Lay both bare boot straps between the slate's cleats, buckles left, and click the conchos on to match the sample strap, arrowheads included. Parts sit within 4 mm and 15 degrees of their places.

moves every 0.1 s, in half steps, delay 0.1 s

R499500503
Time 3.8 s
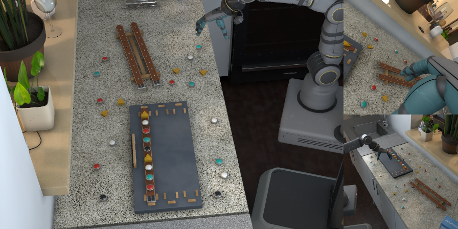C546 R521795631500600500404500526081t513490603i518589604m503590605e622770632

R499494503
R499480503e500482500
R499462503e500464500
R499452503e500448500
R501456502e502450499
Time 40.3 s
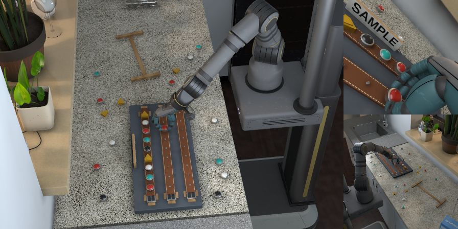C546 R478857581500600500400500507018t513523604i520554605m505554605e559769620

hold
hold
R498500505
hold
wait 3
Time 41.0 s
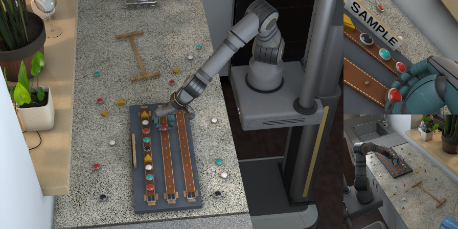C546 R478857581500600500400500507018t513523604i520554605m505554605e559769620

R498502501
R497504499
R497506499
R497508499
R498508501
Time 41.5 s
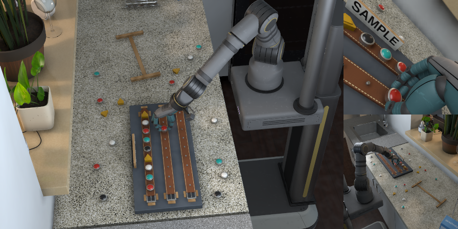C546 R478858581500600500400500507018t513523604i520554605m505554605e559769620

R499506503
R499504503
hold
hold
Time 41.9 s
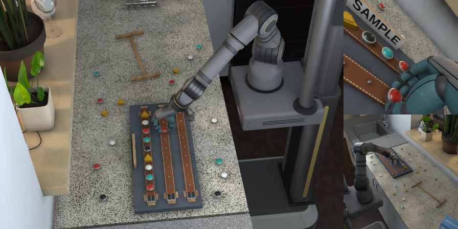C546 R478859581500600500400500507018t512523604i520554605m505554605e558770619

hold
Rt500506499i500497499m500497499
R499498503t499500500i500499500m500499500
Rt500499500i500501500m500501500
Rt500499500i500502500m500502500
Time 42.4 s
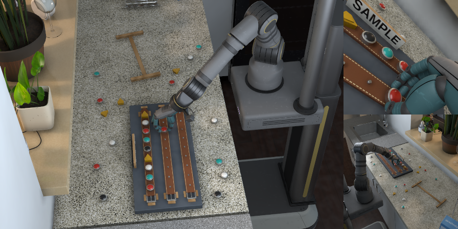C546 R478859581500600500400500507019t512522604i520554605m505554605e558770619

Rt500499500i500503500m500503500
Rt500498500i500503500m500503500
Rt500495500i500506500m500505500
Rm500505500
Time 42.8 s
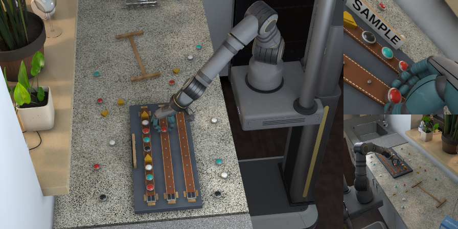C546 R478859581500600500400500507024t512521604i520557605m505558605e558770619

R499494503t501498500i500503500m500503500
R495482504t501497500i500503500m501503500
R483468512500498500500t500497500i500503500m501503500
R462462528500494500500t500496500i500503500m500503500
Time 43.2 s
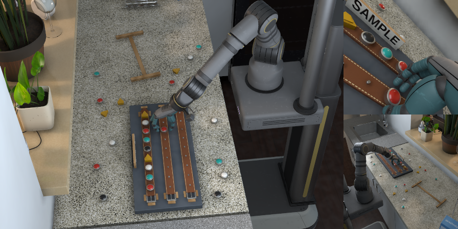C546 R477858581500600500400500507033t513517604i520562605m505562605e558769620

R437468546500490500500t500497500i500503500m500503500
R416482562500486500500t500497500i500503500m500503500
R403494572500486500500
R398500576500484500500
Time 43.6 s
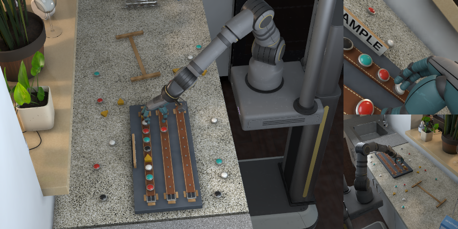C546 R469853587500600500400500503041t512513604i520566605m505566605e555768624

R397502577500484500500
R397502577500482500500
R396506575501482502500
R397512577501484502500
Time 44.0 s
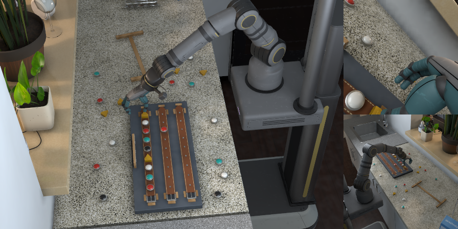C546 R451853600501600500400501493043t512512604i520567605m506567605e543772629

R398516576498484501500
R398520576498484501500
R401520573498484501500
R406520569498484501500
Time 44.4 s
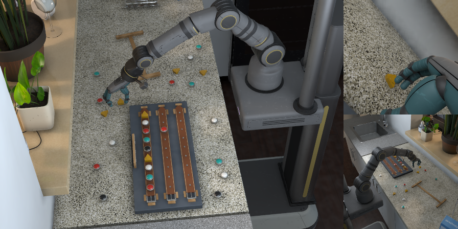C546 R433856613501600501401501483043t512512604i520567605m506567605e529779637

R420518560500486500500
R438516548501490502500
R459512531501494502500
R481506515499496503500
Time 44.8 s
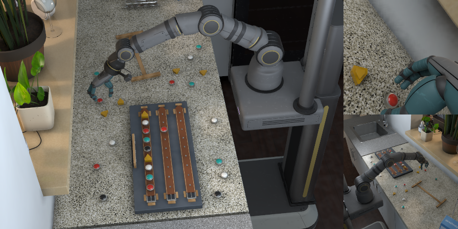C546 R418859624501600501403501475043t512512604i520567605m506567605e518792645

hold
R499500503
hold
hold
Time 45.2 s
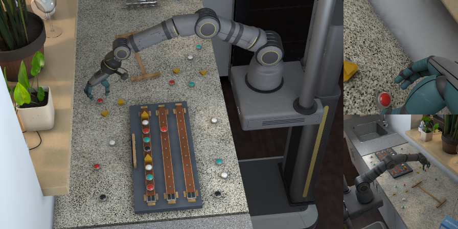C546 R416860625500600500404500473043t512512604i520567605m506567605e516795647

R502512499
R502522499t500502500i500497500m500498500
R502530499t500505500i500498500
R500528500t500503500i500498500
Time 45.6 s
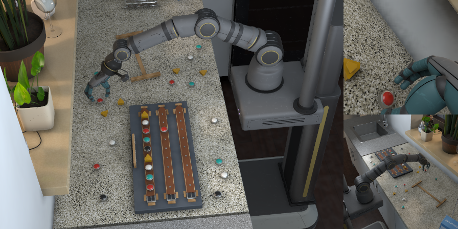C546 R416862625500600500404500473041t512513604i520566605m505566605e516795647

R500522500t500507500i500494500m500494500
R500514500t500511500i500488500m500488500
Rt500511500i500488500m500488500
Rt500502500i500499500m500499500
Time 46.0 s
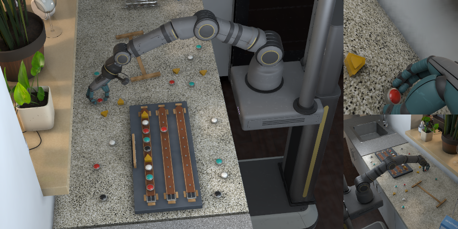C546 R416866625500600500404500473025t512520605i520557606m506558605e515797647

Rt501508498i499497499m500498499
Rt501513496i499495498m500496498
Rt502515496i499493498m500493498
R500500500
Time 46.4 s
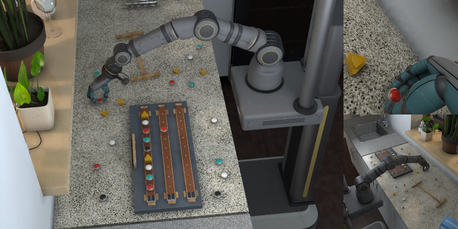C546 R416866625500600500404500473019t513524604i520555605m506556605e515797646

R506490493
R514476483t501512497
R532462459500498500500
R553456437
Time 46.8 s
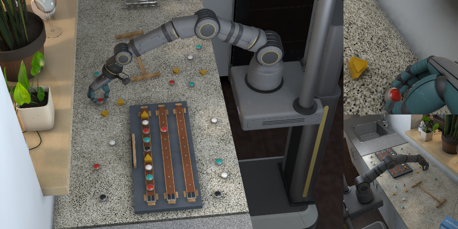C546 R417864623500600500404500473018t513524604i520555605m506555605e516795646

R571456413499496498500
R580460400499496498500
R585464396499494498500
R585466396500494500500
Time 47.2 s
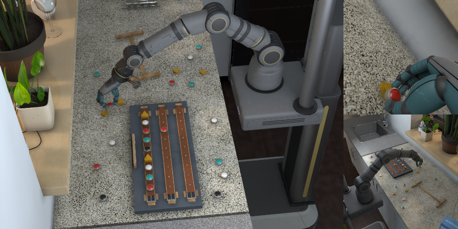C546 R429857609500600500404500471018t513524604i520555605m506555605e523785640

R585466396500494500500
R584468394
R584478394499496498500
R586488393499494498500
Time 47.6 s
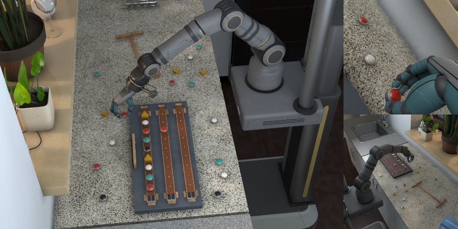C546 R444851590500600500405500468018t513524604i520555605m506555605e533777633

R586496393
R588498393500494500500
R586500393500494500500
R586506393
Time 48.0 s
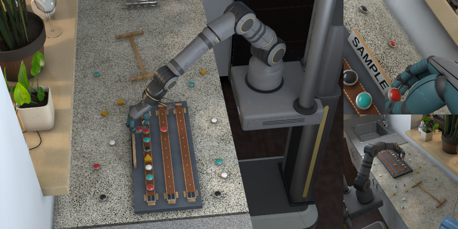C546 R459850571500600500406500465018t513524604i520555605m506555605e542774625

R586510393499494498500
R586512393
R586512393500494500500
R586512393500494500500
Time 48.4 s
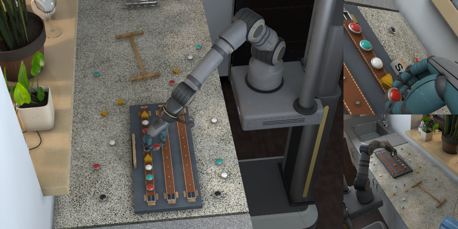C546 R474852552500600500407500462018t513524604i520555605m506555605e548775617

R586512393500494500500
R587512395500494500500
R582512400
R575512407498496501500
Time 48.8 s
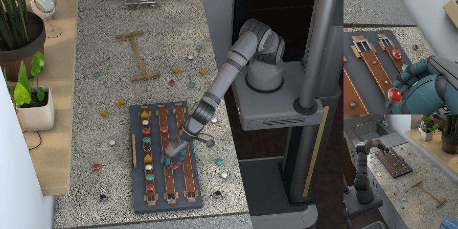C546 R489854534500600500409500459018t513524604i520555605m506555605e553779608

R558512428497496499500
R540512452
R521508478
R507504492
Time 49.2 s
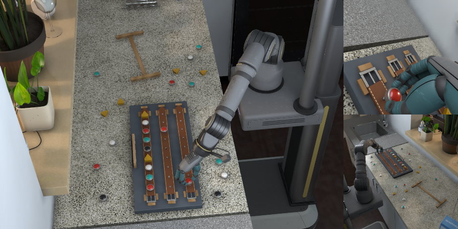C546 R499857522500600500410500457018t513524604i520555605m506555605e557784601

hold
hold
R497502503501500502500
R498506505
R498508505
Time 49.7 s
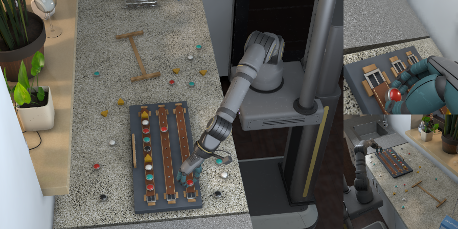C546 R500857521500600500410500457018t513524604i520555605m506555605e557785601

R500510504
R499508503
R499508503
hold
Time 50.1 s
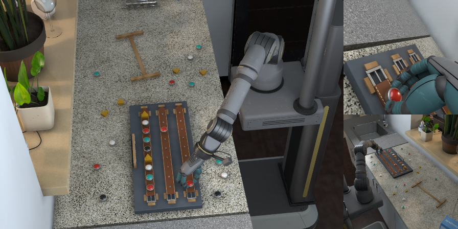C546 R500859521500600500410500457018t513524604i520555605m506555605e557785600

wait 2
Rt500506499i500497500m500497499
R498498501t501500500i500499500m500499500
Rt500499500i500501500m500501500
Rt500499500i500502500m500502500
Rt500499500i500503500m500503500
Rt500498500i500503500m500503500
R499498503t500494500i500505500m500505500
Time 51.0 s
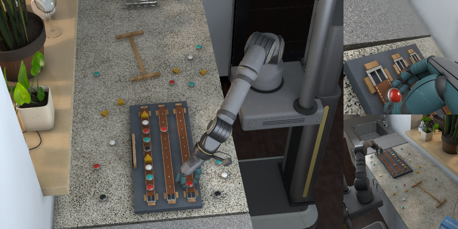C546 R499859521500600500410500457023t513522605i520557605m506557605e557785600

hold
R503492501500498500500t500497500
R509476500500496500500t500497500i500503500m500503500
R524464496500488500500t500497500i500503500m500503500
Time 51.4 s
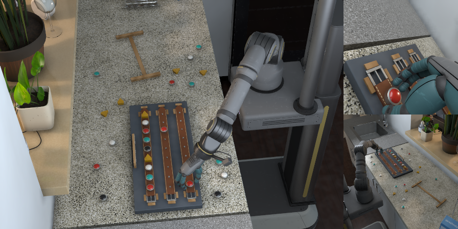C546 R499859521500600500410500457032t513517605i520562605m506562605e557785600

R554462489500476500500t500497500i500503500m499503500
R580480482500464500500t500497500i500503500m499503500
R595508477500458500500t500497500i500503500
R589530480500458500500m500502500
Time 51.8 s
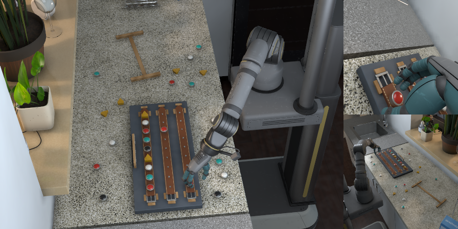C546 R507854519499600500416499446039t513514605i520565605m505565605e560781603

R571538483501466497500
R548530489501478497500
R524518496
R509508500500496500500
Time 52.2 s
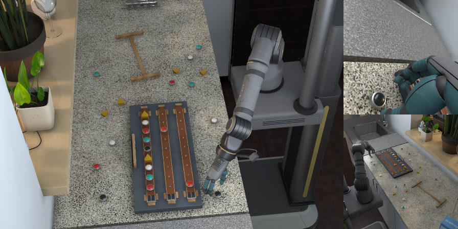C546 R521859516500600501429500430043t512512605i520567605m505567605e562780604

R501500502
hold
hold
hold
R498510501497500499500
